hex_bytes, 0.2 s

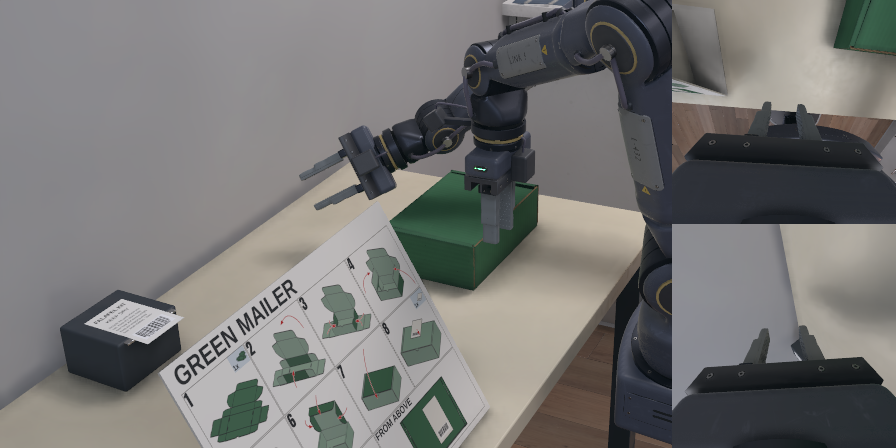R -79 718 1613, -91 40 -7, 40 83 -40, 42. L 176 655 1317, 0 100 0, 51 0 86, 36. Base. Camera 832, -3 44 90, 100 6 0

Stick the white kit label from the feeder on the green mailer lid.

8008008008008008009D6800800800800800800AC37FF806803
